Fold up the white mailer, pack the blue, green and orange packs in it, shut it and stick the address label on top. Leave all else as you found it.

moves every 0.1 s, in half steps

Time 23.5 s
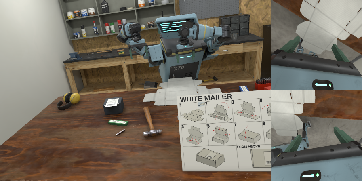C522 R493589647500600500401500488110e465553717 L579608635500600500401501488110e654568643

hold
R500494500e492502497 L500494500e498506495
R499480503e480500489 L501480502e495508489
R499464503e475490487 L498464501498500501500e491500489
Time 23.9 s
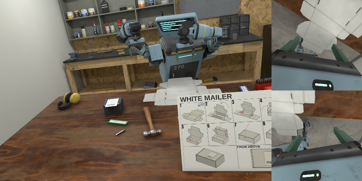C522 R493586647500600499401500488110e463553716 L579605635500600500401500488110e654569642

R499452503498500501500e479478487 L498450501e489488494
R501446502e484470489 L501444502e488480499
R501452502e488466492 L501452502499500498500e492474501
R500458500499500498500e489464494 L500460500e493472503
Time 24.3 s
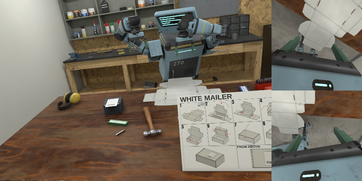C522 R493575648500600498401500488110e460547713 L579594635501600499401501488110e651565641

R500458500e489462496 L500458500e495470504
R500460500500500500500e490460493 L500460500e496470506
R501466497e490460491 L502468499e498476505
R500480496503500501500e489466490 L501482497503500501500e500486504
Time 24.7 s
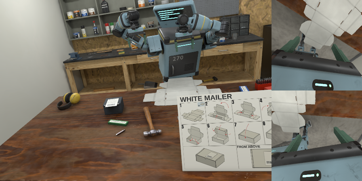C522 R493567648500600498401500488110e458539712 L579586635501600499401501488110e650559642

R500496496e491484489 L500498496e500502500
R500504496
hold
hold
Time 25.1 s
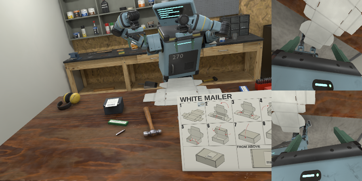C522 R493568647500600499401500488110e456537710 L579587635500600500401500488110e650560642

hold
L548518499e556482508
L594538495e612466520
L618544494e631478529
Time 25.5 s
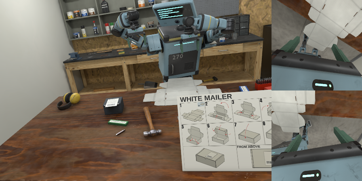C522 R492567647500600499401500488110e456537710 L591592634501600500401501488110e662556644

L617542496e620508528
L614546495e614536526
L611546494e606540532
L614546495
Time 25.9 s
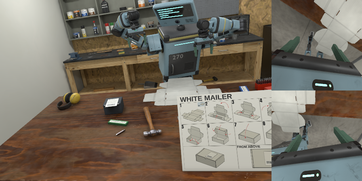C522 R493567647500600499401500488110e456537710 L613601634500600500401500488110e687561651

L614544495500498500500
L614548495
L614544495
L614544495499500498500e583532573
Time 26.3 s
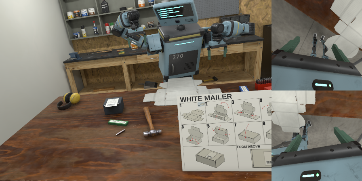C522 R493567647500600499401500488110e456537711 L640612633499600500401499488110e707571663

L606542497
L565526499
hold
L499498498
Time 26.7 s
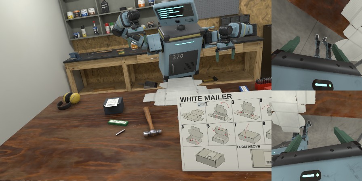C522 R493567647500600499401500488110e456537711 L652616633500600500401500488110e717575673

hold
hold
hold
L500500500
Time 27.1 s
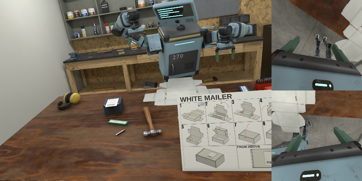C522 R493567647500600499401500488110e456537711 L652616633500600500401500488110e716575673

R499500498499498498500
R498502495497496499500
R495504489495492498500
R493506485491488500500e492512501
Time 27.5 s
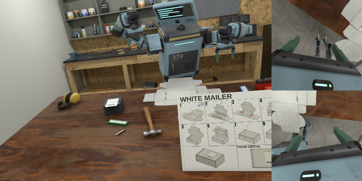C522 R492568645501600496401500484110e455538710 L652616633500600500401500488110e716575672

R492508482488486499500e491514504
R493510479486484498500e488520503
R492510473482480499500e485526500
R492512468480476500500e483530497
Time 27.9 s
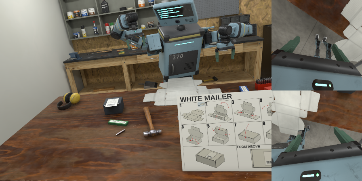C522 R491570640503599485404499470110e453542710 L652616633500600500401500488110e716575672

R493510464477474502500e481532497
R493510459474470501500e481536496
R495508454470466502500e480540494
R497506449468464506500e480544489
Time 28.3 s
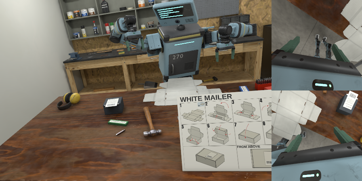C522 R489572631507594467414489450110e449550709 L652616633500600500401500488110e716575672

R501504443465462509500e479548483
R505500438461458511500e479552483
R510496434456456513500e482554480
R516490427449454518500e482560475
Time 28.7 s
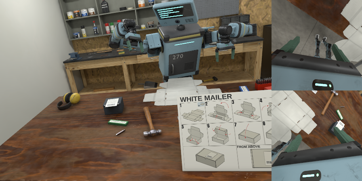C522 R491572617514581443435464433110e445561705 L652616633500600500401500488110e716575672

R526482421444454521500
R538474418441456520500
R549468419438462519500e493558455
R558466424438468514500e497554453
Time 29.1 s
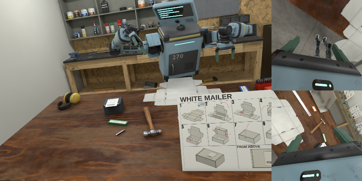C522 R500566600525553419463428441110e442574697 L652616633500600500401500488110e716575672

R567468433443474506500e502544455
R570474447453478497500e504534461
R573480459458480490500e504526465
R577486470465480485500e504520470
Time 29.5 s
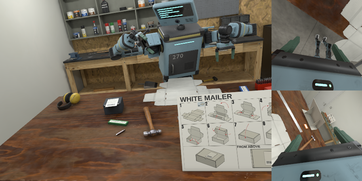C522 R516561590540522411469412464110e443582687 L652616633500600500401500488110e716575673

R584494482470476483500e506516469
R592496494473472484500e506512469
R598500509474466485500e507512471
R603500524476462486500e511510466
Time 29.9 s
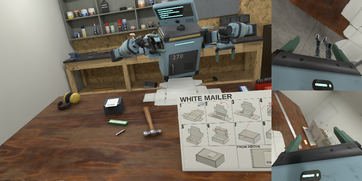C522 R536560590561500421466409474110e445586680 L652616633500600500401500488110e716575672

R605508539477458488500e510506469
R610510556475452494500e513504466
R611512573470446500500e514504463
R607512588458444508500
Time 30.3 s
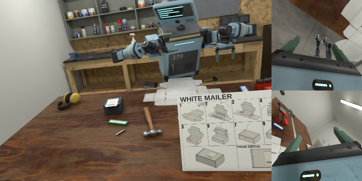C522 R560562603585484450472406482110e448587672 L652616633500600500401500488110e716575672

R597514599442446517500e518494461
R584516605427448524500e518488461
R568524603416452527500e519484463
R551534595407456526500
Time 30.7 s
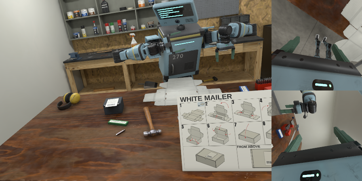C522 R576566625599485494487405529110e452585664 L652616633500600500401500488110e716575672

R537542589400458525500
R525554576396458522500e522482466
R513562564395458520500e520474471
R504570553397456520500e519472474
